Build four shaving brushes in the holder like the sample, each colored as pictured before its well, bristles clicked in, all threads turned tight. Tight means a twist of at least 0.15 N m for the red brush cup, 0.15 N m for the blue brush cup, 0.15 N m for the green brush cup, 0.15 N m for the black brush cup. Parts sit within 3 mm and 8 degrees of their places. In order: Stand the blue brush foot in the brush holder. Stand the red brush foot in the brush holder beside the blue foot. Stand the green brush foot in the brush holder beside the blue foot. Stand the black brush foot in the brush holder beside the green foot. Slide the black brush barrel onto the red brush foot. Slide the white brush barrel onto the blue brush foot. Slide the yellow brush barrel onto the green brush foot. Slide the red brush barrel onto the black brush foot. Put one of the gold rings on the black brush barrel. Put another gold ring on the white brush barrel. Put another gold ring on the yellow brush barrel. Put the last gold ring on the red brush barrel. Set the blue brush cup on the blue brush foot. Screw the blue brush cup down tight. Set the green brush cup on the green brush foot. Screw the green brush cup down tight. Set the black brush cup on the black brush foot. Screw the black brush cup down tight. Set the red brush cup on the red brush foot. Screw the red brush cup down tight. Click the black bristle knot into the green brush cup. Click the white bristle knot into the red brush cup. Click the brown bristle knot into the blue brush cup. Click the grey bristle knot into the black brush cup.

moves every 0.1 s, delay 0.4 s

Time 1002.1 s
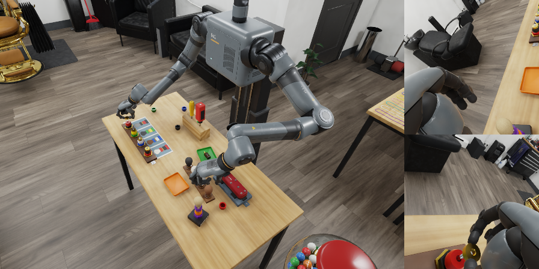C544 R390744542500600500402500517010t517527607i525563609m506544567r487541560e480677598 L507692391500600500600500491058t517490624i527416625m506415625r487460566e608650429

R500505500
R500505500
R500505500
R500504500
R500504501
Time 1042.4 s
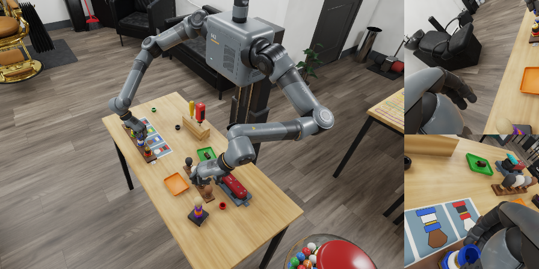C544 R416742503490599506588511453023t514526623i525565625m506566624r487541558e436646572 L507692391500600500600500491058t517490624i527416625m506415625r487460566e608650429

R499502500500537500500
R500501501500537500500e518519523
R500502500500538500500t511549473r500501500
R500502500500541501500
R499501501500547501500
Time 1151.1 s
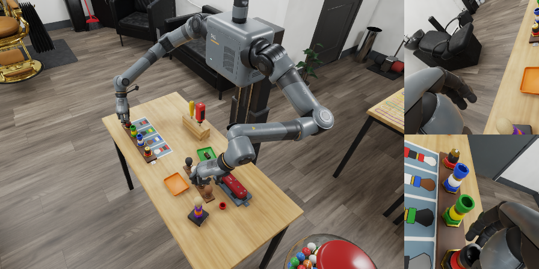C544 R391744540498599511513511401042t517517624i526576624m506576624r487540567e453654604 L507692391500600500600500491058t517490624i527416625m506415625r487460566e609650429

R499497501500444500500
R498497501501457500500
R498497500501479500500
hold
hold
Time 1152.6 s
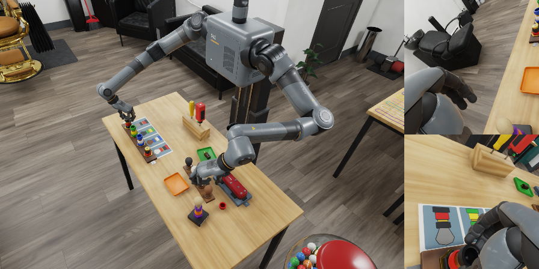C544 R391743540489599501599511489030t517523624i526570625m506570625r487540567e441653574 L507692391500600500600500491058t517490624i527416625m506415625r487460566e608650429

R500500500500504500500t506546479i498478491m500478490
R500501499500521500500t505538484i499482493m500482492r500500497e501499510
R500503499500540500500t505536485r500500497
R500503499500550500500t505538484i499482493m500480491r500500497
R499503499500554500500t506542480i498479492m500478490r500500497
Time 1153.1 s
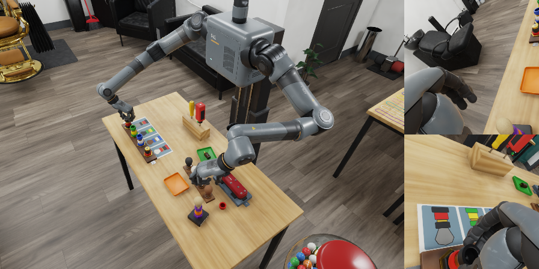C544 R391743540490599501599510487025t516525623i525565625m506567624r487540565e441653574 L507692391500600500600500491058t517490624i527416625m506415625r487460566e609650429

R498503499499555500500t507546476i498477490m500476488r500500497e518503546
R498502499499555500500t508548474i498476490m500475488
R498502500500554499500r500501497
R498503501500552500500
R499503500500549500500e523503527
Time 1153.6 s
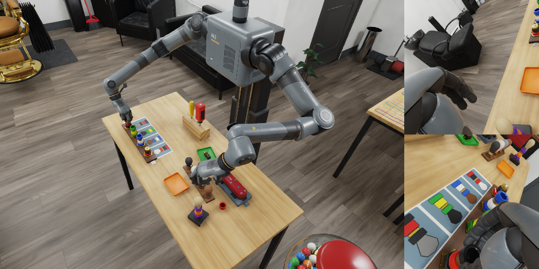C544 R391743540493599509559511420023t516526623i525565624m506567624r487540561e445655588 L507692391500600500600500491058t517490624i527416625m506415625r487460566e608650429

R500503499499546500500r500501499e532521516
R499503500499546500500e539534505
R498503501500547500500
R498503501501550500500
R499503501501553500500
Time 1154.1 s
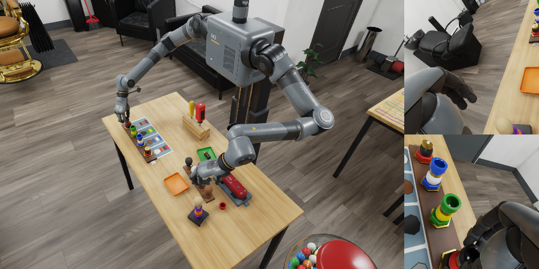C544 R390743539504599510469511406023t516527623i525565624m506567624r487541557e456655607 L507692391500600500600500491058t517490624i527416625m506415625r487460566e609650429

R499503502501554500500
R499503503501556500500
R500502503502554500500
R500503502502551500500
R500503501501544500500
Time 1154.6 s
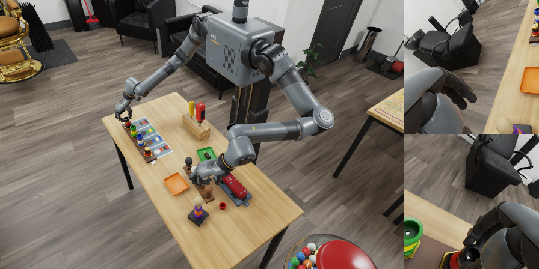C544 R389743539511599502406511468023t515527623i525565624m506567624r487542557e475672603 L507692391500600500600500491058t517490624i527416625m506415625r487460566e609650429

R501502501501536499500
R501502501501529499500
R501502501501527499500
R501502501501526499500e489497482
R502502501501526499500
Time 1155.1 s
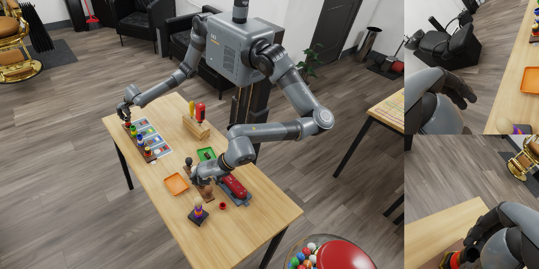C544 R389743540508599493417511555023t515527623i525565624m506568625r486542557e482684581 L507692391500600500600500491058t517490624i527416625m506415625r487460566e609650429

R502502501501527499500t511547474m500474487r500501500e487495484
R502502500501527499500e484493487
R501502501500526499500
R501502501500527499500
R502502500500521499500
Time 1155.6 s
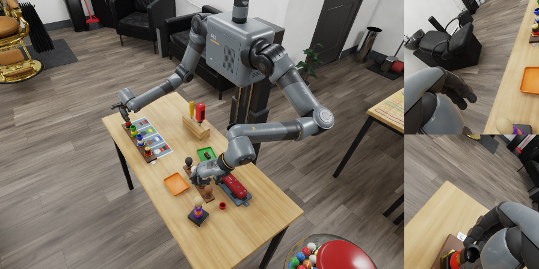C544 R389743540504599490454511588023t514527623i525564624m506568625r486542557e478683569 L507692391500600500600500491058t517490624i527416625m506415625r487460566e609650429

hold
R501502500500503500500
hold
hold
R501502499500507499500
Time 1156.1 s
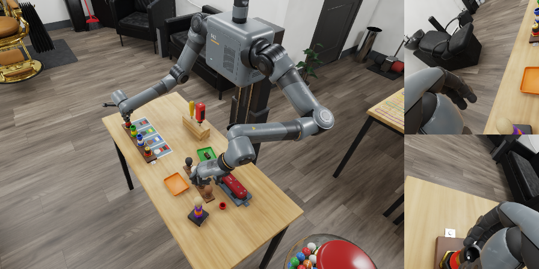C544 R390743541500599489495511599023t516527623i525565624m506568624r486543557e471680561 L507692391500600500600500491058t517490624i527416625m506415625r487460566e609650429

R501502499500514499500
R501502499500517499500
R501502499500516500500
R501502499499510500500
hold
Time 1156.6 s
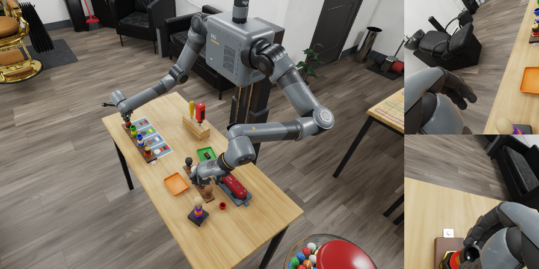C544 R390743541499599490502510599023t516527623i525565624m506568624r486543557e470679559 L507692391500600500600500491058t517490624i527416625m506415625r487460566e609650429

hold
R500500500500500500500
hold
hold
hold
R500501499t511542480i498479492m500477489
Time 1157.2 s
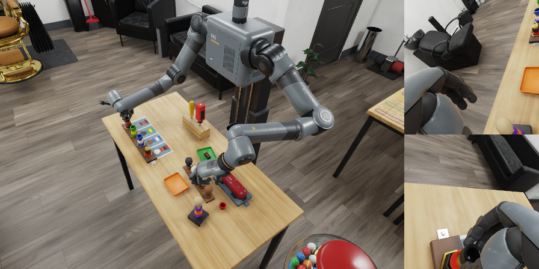C544 R390743541497599490520511597023t514527623i525564624m506568624r486543557e468677555 L507692391500600500600500491058t517490624i527416625m506415625r487460566e609650429

R500502499499500499500t504519495i499491498m500490497
Rt500499500i500501500m500500501
R501502499500500499500m500501500
Rt500499500i500502500m500501500
R500500499t500499499i500502500m500502499
R500492500t501497500i500504500m500504500
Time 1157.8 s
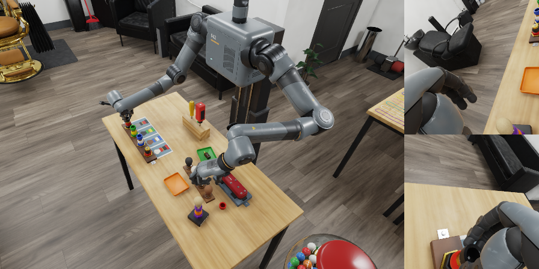C544 R390743541498599490519511598023t515527623i525565624m506568625r486543557e467677555 L507692391500600500600500491058t517490624i527416625m506415625r487460566e609650429

R500484500499501500500t502491500i501511500m500510500r500498504
R500480500t502488500i501515500m500513500r500499505
R500482500t501491500i501510500m500508500r500499505
R500490500t501496500m500502500r500499505
Rr500499505
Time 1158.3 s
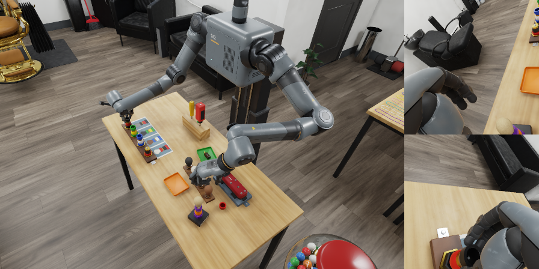C544 R390743540499599490519510598030t514523623i525568624m506571625r486543557e467677555 L507692391500600500600500491058t517490624i527416625m506415625r487460566e609650429

Rr500499504
hold
R500499500t500501500
hold
B500500502
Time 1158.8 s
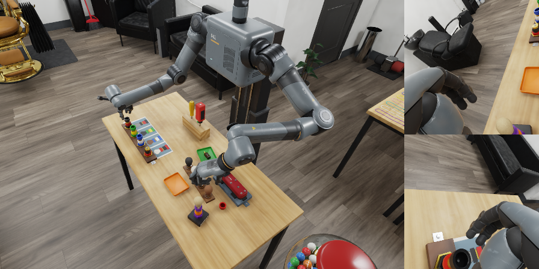C544 R390735540499599489520511597053t516512623i527581625m506582625r487541564e468677555 L507692391500600500600500491058t517490624i527416625m506415625r487460566e609650429

B499500510
B497500522
R500500499 B495500536
L503500500 B493500547
B492500555
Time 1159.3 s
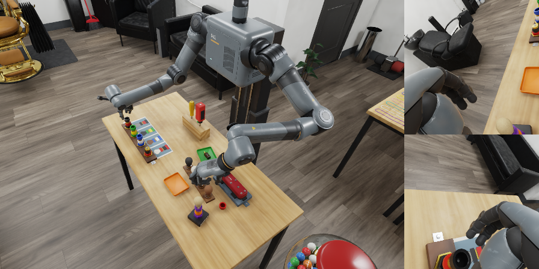C544 R390735540499599489520511597052t517512623i527581625m506581625r487540567e468677555 L507692391500600500600500491058t517490624i527416625m506415625r487460566e609650429

R502499499 L502500500 B491500562
L501499500 B491499568
B490499574
R500500500 B489499577
B489499579
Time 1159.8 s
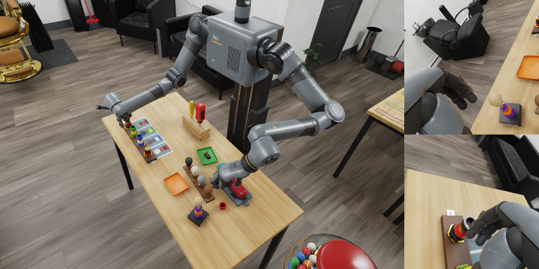C544 R392735523500599489509511599052t517512623i527581625m506581625r487540567e468677545 L526692388500600500600500502058t517490624i527416625m506415625r487460566e625650440

L501500501 B489499580
B489499577
B489499572
B490499567
B492499560
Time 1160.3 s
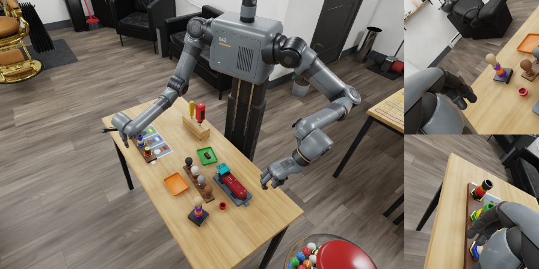C544 R407735480503599489479511597052t517512623i527581625m506581625r487540567e472677526 L575692391500600500595500532058t517490624i527416625m506415625r487460566e652650468

B493499551
L499500499 B494500542
L498500499 B495500532
R498500501 B497500521
B499500510
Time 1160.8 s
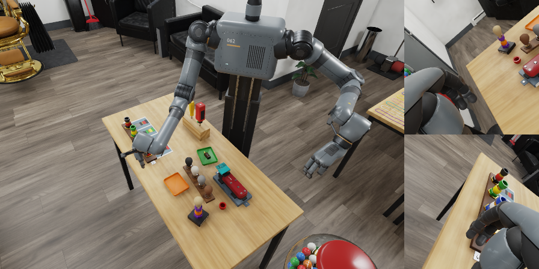C544 R428735451506599491456511589052t517512623i527581625m506581625r487540567e481677509 L613692406500600500584500554058t517490624i527416625m506415625r487460566e670650501

R498501501 L498499499
hold
hold
hold
hold
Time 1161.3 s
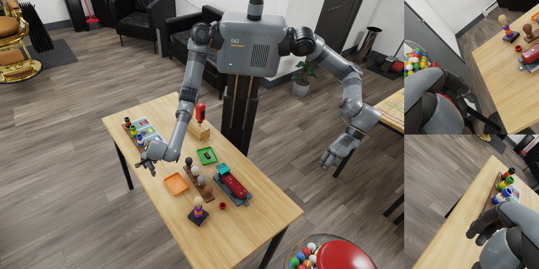C544 R442735438507599491445511583052t517512623i527581625m506581625r487540567e486677504 L631692416500600500577500564058t517490624i527416625m506415625r487460566e674650515

R501484499500491500500
R502469497499482501500
R505458493499475501500
R509453487500471500500
R514453478501469500500
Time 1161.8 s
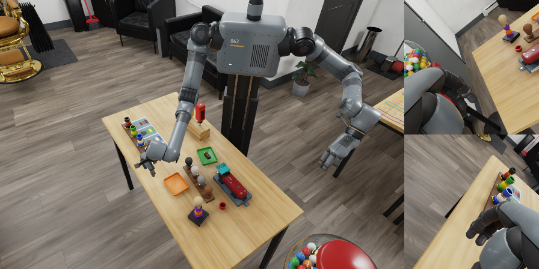C544 R441735437507599491445511583052t517512623i527581625m506581625r487540567e486677504 L630692416500600500577500564058t517490624i527416625m506415625r487460566e674650515

R519459470500468500500
R524470463500469500500e491491488
R527479458500469500500
R528488456500469500500
R531494455500469500500
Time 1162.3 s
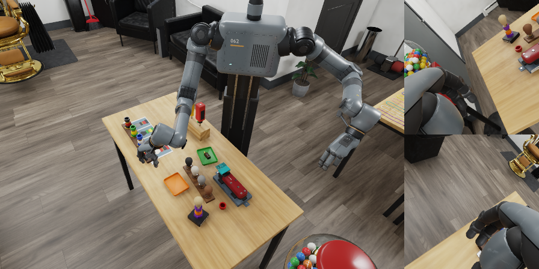C544 R446713432510599494414511549052t517512623i527581625m506581625r487540567e483679509 L630692416500600500577500564058t517490624i527416625m506415625r487460566e674650515

R535498457499468500500
R539499461499468499500
R544500469499469499500
R549501478499469499500
R553501489499469499500e502503502
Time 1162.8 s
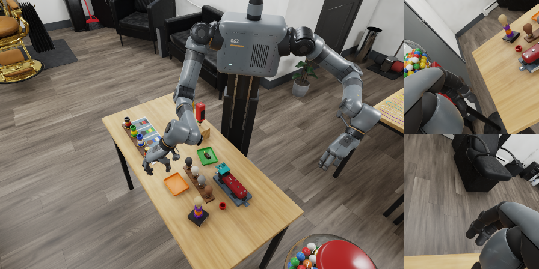C544 R460703410510599502401510493052t517513623i527581625m506581625r487540567e481673499 L630692416500600500577500564058t517490624i527416625m506415625r487460566e674650515

R554500499499469499500
R554503507499469499500
R555506512499468499500
R552514513500468499500
R548522512500468499500
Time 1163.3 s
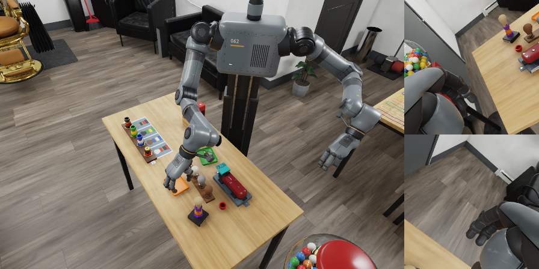C544 R485702395508599507422511438052t517513623i527581625m506581625r487540567e483671495 L630692416500600500577500564058t517490624i527416625m506415625r487460566e674650515

R541532511500469499500
R534541509500469499500
R526547507500469499500
R519551505500469499500e492498501
R512553504500470499500e492495496
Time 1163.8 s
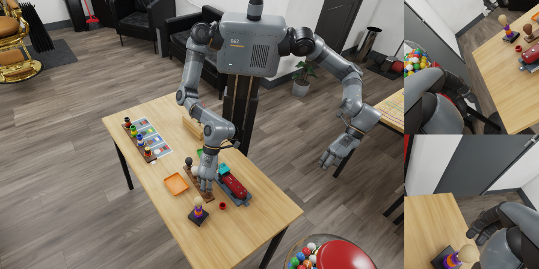C544 R513708401503599510471510405052t517513623i527581625m506581625r487540567e484676501 L630692416500600500577500564058t517490624i527416625m506415625r487460566e674650515

R507553502500471499500
R503547501499474499500
R500538500499479499500
R499522499499488499500
R499507499
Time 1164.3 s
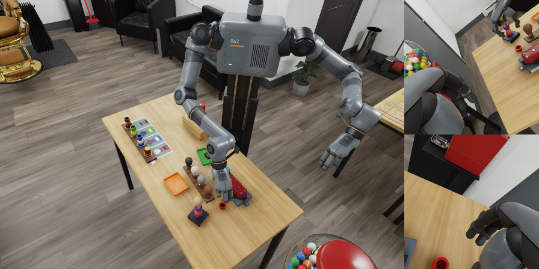C544 R527733404496599511529511405052t517513623i527581625m506581625r487540567e482676503 L630692416500600500577500564058t517490624i527416625m506415625r487460566e674650515

R499501501500500500500
hold
R499501500t500503500i500497500m500497500
R499504500t500505500m500497499
R500509500t501518498i499491499m500491498r500500498
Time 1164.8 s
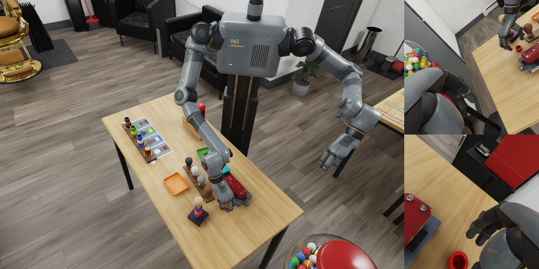C544 R528749404494599508557510419052t517513623i527581625m506581625r487540567e483673498 L630692416500600500577500564058t517490624i527416625m506415625r487460566e674650515

R500515501t500504500i500498500m500498500r500499500
R499518501t500497500r500500501
R499515500m500503501r500500501
R500511500
R500506500i500501500
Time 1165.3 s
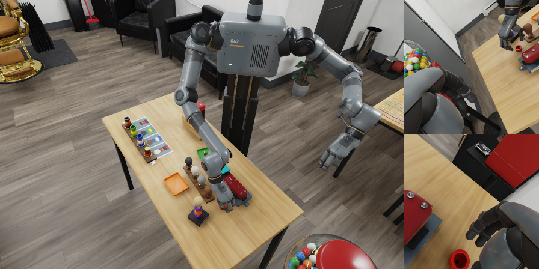C544 R527751404494599508557510419042t517519623i526577624m506577624r487540566e483673498 L630692416500600500577500564058t517490624i527416625m506415625r487460566e674650515

hold
hold
hold
hold
hold
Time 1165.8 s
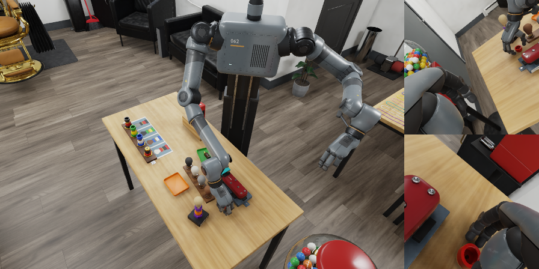C544 R527758404494599508557510419044t517516623i526577625m506577625r487540567e487673496 L630692416500600500577500564058t517490624i527416625m506415625r487460566e674650515

R500501501
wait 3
R500499500501499500500t500505500i500495500m500495500
R501499499501498500500
Rm500495500
Rt500504500i500496500m500495500
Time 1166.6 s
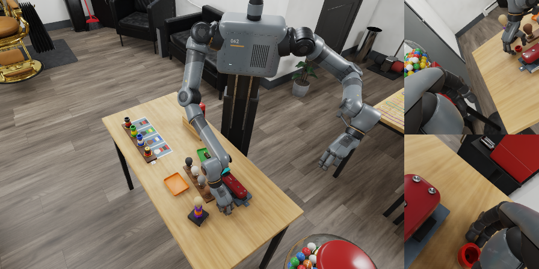C544 R527758405494599508557510419045t517516623i526578624m506577625r487540567e487673497 L630692416500600500577500564058t517490624i527416625m506415625r487460566e674650515

R500499500500501500500i500496500m500495500
Rt500503500i500496500m500495500
Rt500503500i500496500m500495500
Rt500499500i500496500m500499500
R500500500500501500500i500496500
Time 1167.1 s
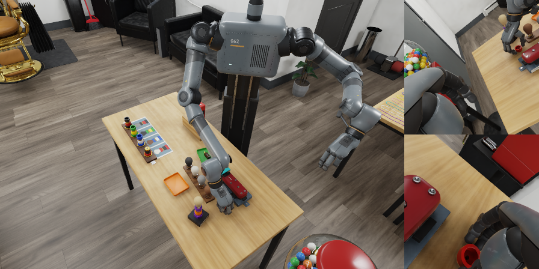C544 R528758404494599509559511420033t517522623i526571624m506570625r487540567e487673496 L630692416500600500577500564058t517490624i527416625m506415625r487460566e674650515

Rt500503500i500499500m500498499
Rt501511498i500498499m500495498r500500498
Rt501514498i500497499m500494498r500500497
Rt501511498i500496499r500500497
R500498500t501511498i500495499m500493498r500500497
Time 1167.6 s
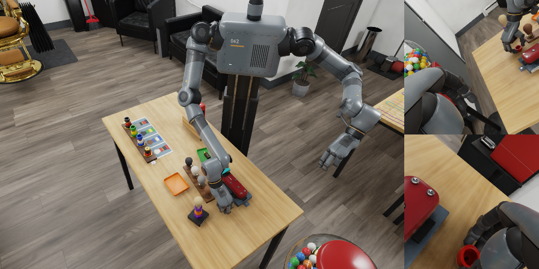C544 R527758404494599509557511419029t517521623i525567625m506567625r487540567e487673496 L630692416500600500577500564058t517490624i527416625m506415625r487460566e674650515

R500485501500498500500i500494499r500500497
R498470502500496500500r500500497
R490456507500494500500t501512498m500493498r500500497
R482449514500492499500t501514497i500494498m500492497r500500497
R472453523500491499500t501515496i499493498
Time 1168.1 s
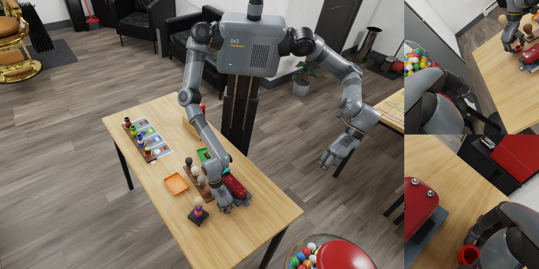C544 R528757404494599509557511419026t517524623i525567625m506567625r487540563e487673496 L630692416500600500577500564058t517490624i527416625m506415625r487460566e674650515

R464463530500490500500r500501498
R457475536501490500500
R454484539501490500500r500501499
R453491539501490500500
R452496539501490500500r500501499
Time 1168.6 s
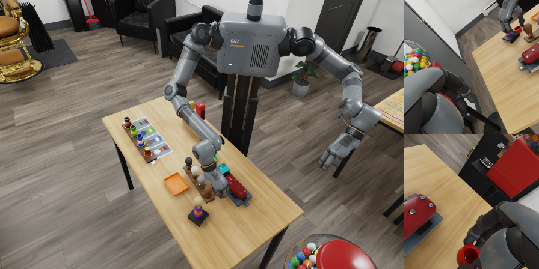C544 R518734412493600507568510427025t517524623i525566624m506566625r487540558e470671504 L630692416500600500577500564058t517490624i527416625m506415625r487460566e674650515

R450499540501490499500
R450500541501490499500
R451500540501491500500
R451501540501491500500
R451501540501490500500
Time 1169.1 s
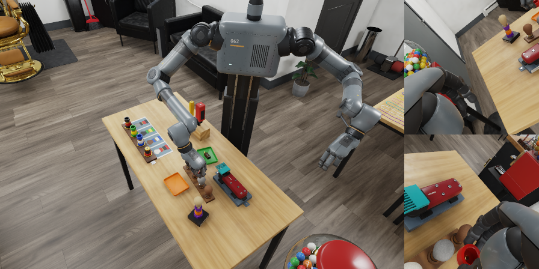C544 R493727432491599506580510441025t517525623i525566624m506566625r487542557e449663522 L630692416500600500577500564058t517490624i527416625m506415625r487460566e674650515

R451500539500490500500
R451500539500491500500
R451500539501491500500
R451501540501491500500
R451503539501490500500
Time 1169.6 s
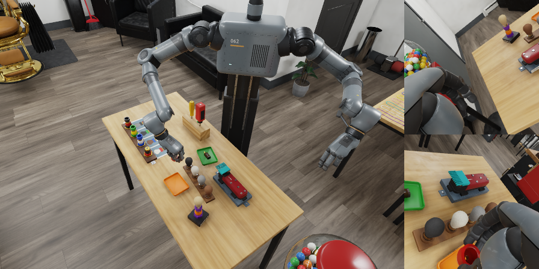C544 R467727454491599504590510457025t517525623i525566624m506566625r486542557e437649541 L630692416500600500577500564058t517490624i527416625m506415625r487460566e674650515

R453510537500490501500e498488510
R457516534500491501500
R469522525501493500500
R484523513501495500500
R494516505500497501500
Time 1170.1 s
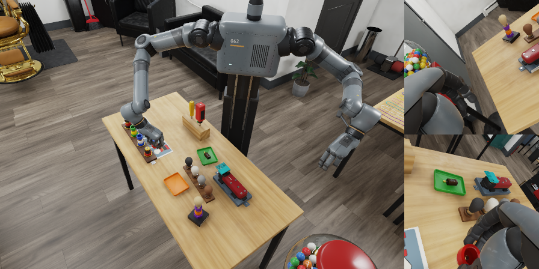C544 R443728473491600503595510471025t517525623i525566624m506566625r486542557e433636552 L630692416500600500577500564058t517490624i527416625m506415625r487460566e674650515

hold
hold
hold
hold
R499502500500500499500
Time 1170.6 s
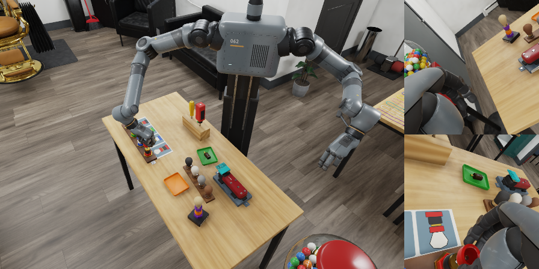C544 R429738484490599502598510483025t517525623i525566624m506566625r486542557e434639553 L630692416500600500577500564058t517490624i527416625m506415625r487460566e674650515

R499504500500500498500
R500505501500500497500
R500505501500500497500
R500504500
R500504500
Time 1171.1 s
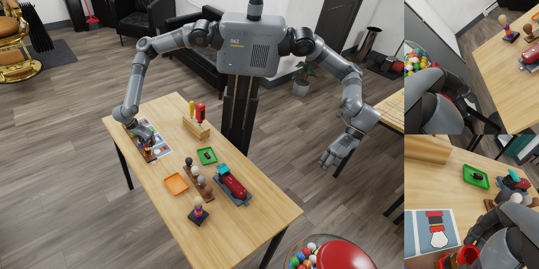C544 R429738484491600502598510483025t517525623i525566624m506566625r486542557e434640553 L630692416500600500577500564058t517490624i527416625m506415625r487460566e674650515

R500505500
R500505500
R500505500
R500504500
R500500500
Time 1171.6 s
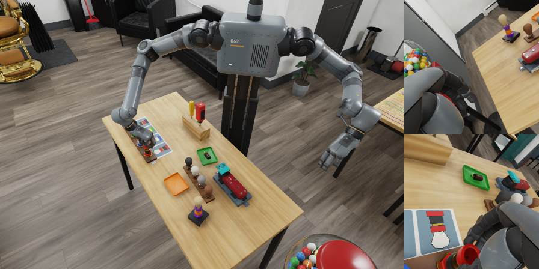C544 R429741484494600502598506483025t517525623i525566624m506566625r486542557e435642552 L630692416500600500577500564058t517490624i527416625m506415625r487460566e674650515

hold
hold
R500500500
hold
hold
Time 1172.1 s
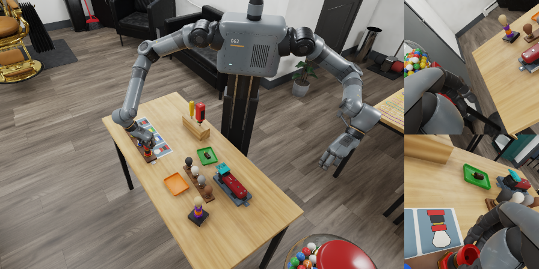C544 R429742484494600502598507483025t517524623i525566624m506566624r486542557e435644551 L630692416500600500577500564058t517490624i527416625m506415625r487460566e674650515

R500501500499522500500t501520495i499491498m500489497
R499502499499543500500t504535486i499483494m500482492r500500501
R499503500499552500500t507548476i498476491m500475488
R499502500500551500500t507548475i498476490m500475487e501481526
R498502500500544500500t507548475i498475490m500474487r500500499
R498503499500536500500
